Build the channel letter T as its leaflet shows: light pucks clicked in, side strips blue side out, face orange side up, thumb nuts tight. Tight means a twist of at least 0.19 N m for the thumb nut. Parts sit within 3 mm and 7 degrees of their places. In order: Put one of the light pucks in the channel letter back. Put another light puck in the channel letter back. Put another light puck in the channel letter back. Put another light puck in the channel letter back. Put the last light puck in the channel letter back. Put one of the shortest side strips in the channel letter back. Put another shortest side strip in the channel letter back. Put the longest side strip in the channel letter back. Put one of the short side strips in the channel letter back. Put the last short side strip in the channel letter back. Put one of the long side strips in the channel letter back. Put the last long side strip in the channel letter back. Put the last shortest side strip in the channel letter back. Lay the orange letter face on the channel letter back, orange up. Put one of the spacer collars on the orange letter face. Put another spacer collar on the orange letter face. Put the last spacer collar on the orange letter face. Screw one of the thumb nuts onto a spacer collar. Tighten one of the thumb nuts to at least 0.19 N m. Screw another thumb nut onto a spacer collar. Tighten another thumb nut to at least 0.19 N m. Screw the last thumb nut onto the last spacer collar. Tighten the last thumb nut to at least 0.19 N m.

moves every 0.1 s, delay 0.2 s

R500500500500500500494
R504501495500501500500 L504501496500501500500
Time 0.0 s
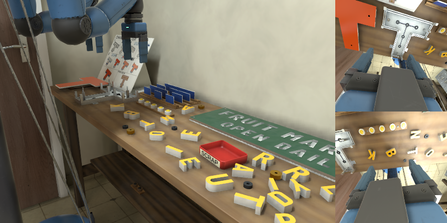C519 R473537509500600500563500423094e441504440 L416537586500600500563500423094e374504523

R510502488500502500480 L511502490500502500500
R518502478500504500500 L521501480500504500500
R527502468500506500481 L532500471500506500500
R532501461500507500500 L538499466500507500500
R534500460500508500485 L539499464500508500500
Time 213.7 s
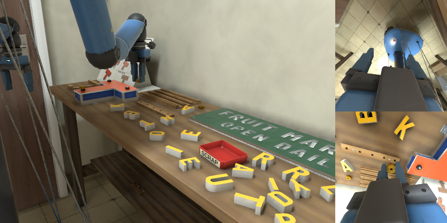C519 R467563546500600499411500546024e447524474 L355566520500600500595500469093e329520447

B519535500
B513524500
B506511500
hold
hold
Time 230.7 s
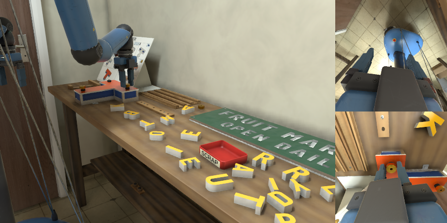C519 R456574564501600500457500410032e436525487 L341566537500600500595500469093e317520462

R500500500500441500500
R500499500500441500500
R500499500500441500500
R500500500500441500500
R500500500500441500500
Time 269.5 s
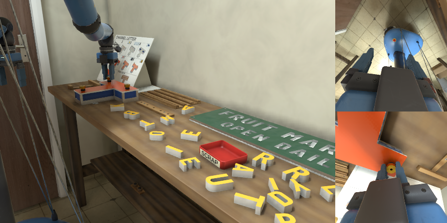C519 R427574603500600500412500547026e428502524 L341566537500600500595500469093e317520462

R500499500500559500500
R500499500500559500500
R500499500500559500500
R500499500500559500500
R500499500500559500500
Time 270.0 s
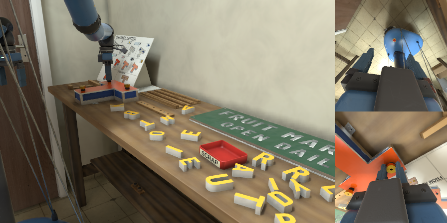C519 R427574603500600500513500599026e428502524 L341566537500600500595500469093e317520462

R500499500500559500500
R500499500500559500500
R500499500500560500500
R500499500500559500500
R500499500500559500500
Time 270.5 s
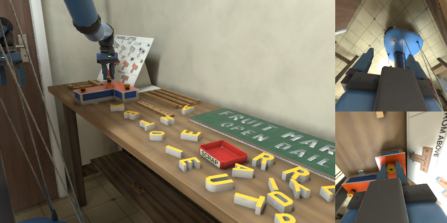C519 R427574603500600500591500542026e428502524 L341566537500600500595500469093e317520462

R500499500500559500500
R500499500500559500500
R500499500500559500500
R499499500500559500500
R499499500500559500500
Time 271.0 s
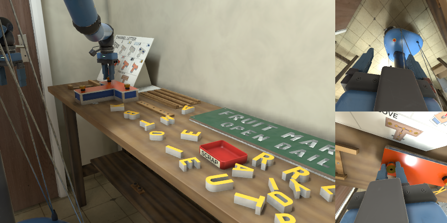C519 R427574603500600501577500436026e428502524 L341566537500600500595500469093e317520462

R499499500500559500500
R499499500500559500500
R500499500500560500500
R500499500500560500500
R499499500500559500510
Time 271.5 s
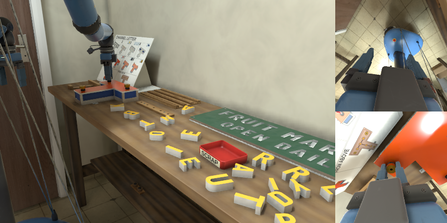C519 R427574603500600500476500403026e428502524 L341566537500600500595500469093e317520462

R499499500500559500507
R499499500500551500500
R500499500500509500500
R500500499500465500500
R500501499500445500500
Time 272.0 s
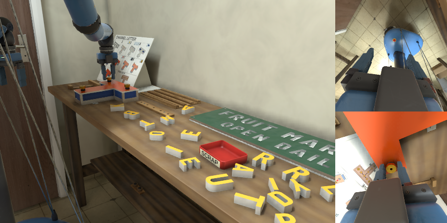C519 R427574603500600500406500465035e428502524 L341566537500600500595500469093e317520462

R500500500500441500500
R500500500500441500500
R500500500500441500500
R500500500499441500500
R500500500499441500500
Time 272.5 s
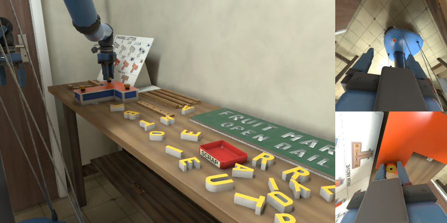C519 R427574603500600500493501400033e428502524 L341566537500600500595500469093e317520462

R500499500500441500500
R500500499500441500500
R500500499500441500500
R500500500500441501500
R500499500500441500500
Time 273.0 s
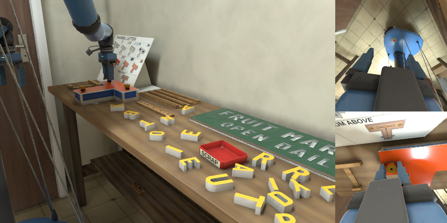C519 R427574603500600500587500450033e428502524 L341566537500600500595500469093e317520462

R500499500500441500500
R500500500500441500500
R500500500500441500500
R500500500500441500500
R500499500500441500500
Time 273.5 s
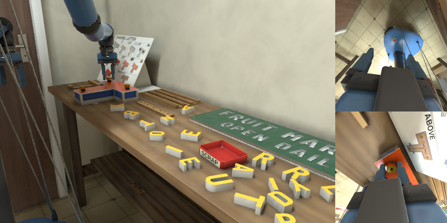C519 R427574603500600500583500556033e428502524 L341566537500600500595500469093e317520462

R500499500500441500500
R500500500500441500500
R500500500500441500500
R500500499500441500500
R500500499500441500500
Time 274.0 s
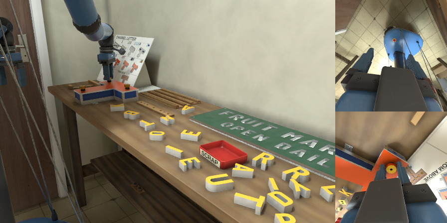C519 R427574603500600500485500599033e428502524 L341566537500600500595500469093e317520462

R500500500500441500488
R500499500500441500500
R500499500500445500500
R500500500500465500500
hold
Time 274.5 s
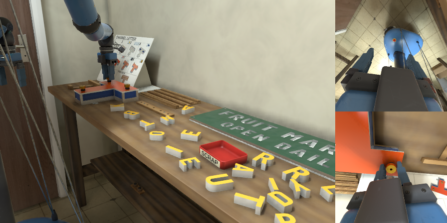C519 R427574603500600499409501541026e428502524 L341566537500600500595500469093e317520462

hold
R500500500500500501494
hold
hold
R500500500500525500500
R500500500500550500500
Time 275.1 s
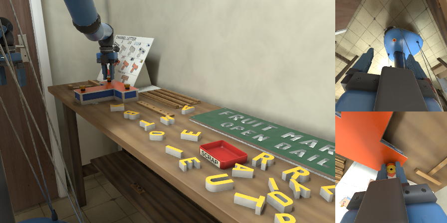C519 R427574603500600499402500522025e428502524 L341566537500600500595500469093e317520462

R500500500500559500500
R500500500500559500500
R500500500500559500500
R500500500500559500500
R500500500500559500500
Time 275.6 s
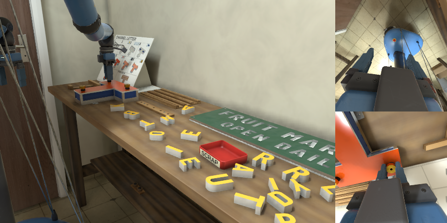C519 R427574603500600500469500595025e428502524 L341566537500600500595500469093e317520462

R500500500500559499500
R500500500500559499500
R500500500500559500500
R500500500500559500500
R500500500500559500500
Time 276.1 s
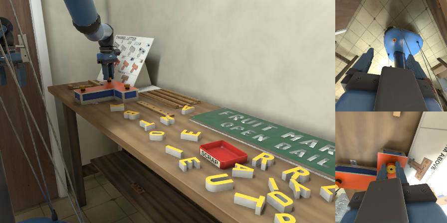C519 R427574603500600500580500561025e428502524 L341566537500600500595500469093e317520462

R500500500500559500500
R500500500500559500500
R500500500500559500500
R500500500500559500500
R500500500500559500500
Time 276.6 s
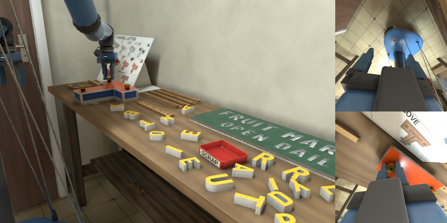C519 R427574603500600500589500455025e428502524 L341566537500600500595500469093e317520462

R500500500500559500500
R499500500500559500500
R499500500500559500500
R499500500500559500500
R500500500500560500500
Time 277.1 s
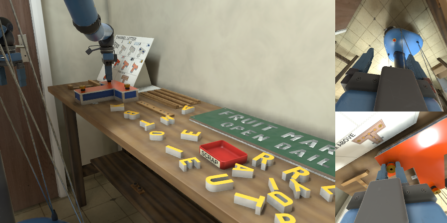C519 R427574603500600500499500400025e428502524 L341566537500600500595500469093e317520462

R500500500500560500500
R500500500500559500510
R499500500500559500508
R499500500500551500500
R500500500500509500500
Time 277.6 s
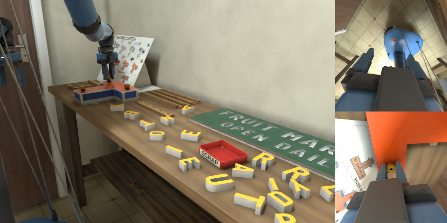C519 R427574603500600500410500456034e428502524 L341566537500600500595500469093e317520462

R500500500500465500500
R500500500500445500500
R500499500500441500500
R500499500500441500500
R500500500500441500500
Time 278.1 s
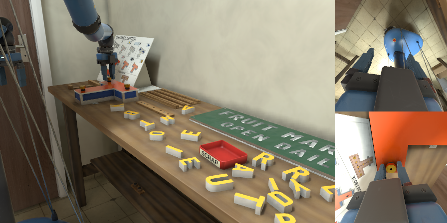C519 R427574603500600500451500413033e428502524 L341566537500600500595500469093e317520462

R500500500500441500500
R500500500500440500500
R500500500500441500500
R500500499500441500500
R500499499500441500500
